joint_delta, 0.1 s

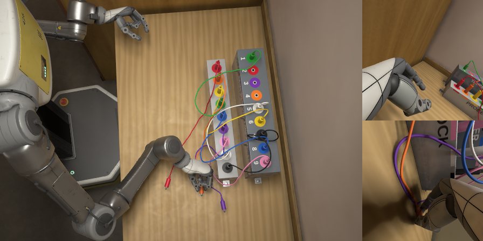R joints 14 44 -55 95 -18 -83 52, 529 -429 14, -7 -71 -70, 100 -10 0, 1, tips 16 38 135, 17 62 136, 7 47 76, -11 44 67. L joints -31 12 -28 132 -21 -35 91, 415 155 160, 54 -67 -51, -78 -63 0, 12, tips 15 -30 134, 17 -71 135, 7 -47 80, -11 -44 71. Torso joints 855. Base. Camera 443 -519 1460, 4 24 -97, 98 -18 -1

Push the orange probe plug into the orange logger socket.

R499506507519506490491499t505537482i507465482m500500498r500500497 L499500500501500500500499t500499500i500500500m500500500r500500500 B500500500
